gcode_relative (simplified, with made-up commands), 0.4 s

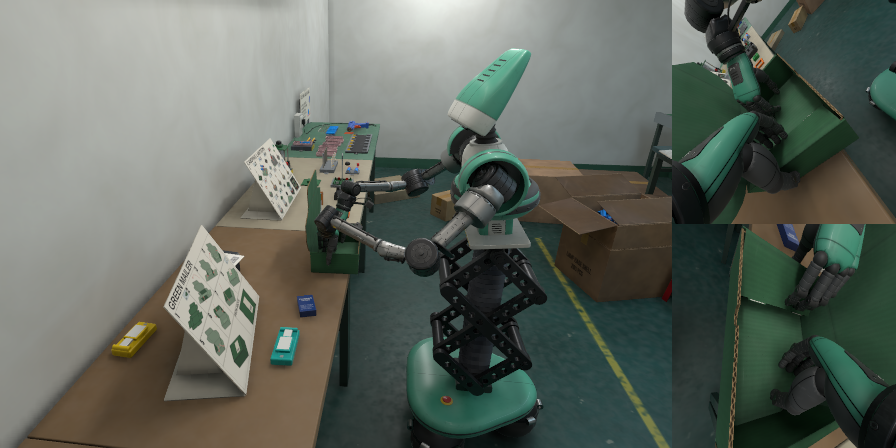R 530 -49 22, 0 -20 -98, 51 84 -17, 35, tips 15 22 124, 21 71 125, 4 72 125, -12 73 122, -28 75 109. L 536 116 53, 10 0 -99, 0 100 0, 54, tips 15 -13 125, 21 -82 125, 4 -82 125, -12 -80 122, -28 -83 110. Base. Camera 319 1517 824, 13 -90 -41, -99 -14 0

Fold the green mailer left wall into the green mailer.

T1 G91 G1 X0.0 Y0.0 Z0.0 A0.0 B0.0 C0.0 S41.1
T1 M100 (index) 0.0 1.2 0.0
T2 G91 G1 X1.1 Y4.8 Z-7.4 A5.1 B0.0 C0.4 S42.7
T2 M100 (thumb) 1.1 -3.8 0.1
T2 M100 (index) 0.1 5.5 -1.1
T2 M100 (middle) 0.0 3.2 -1.0
T2 M100 (ring) 0.0 2.3 0.0
T2 M100 (little) 0.1 3.5 -1.0
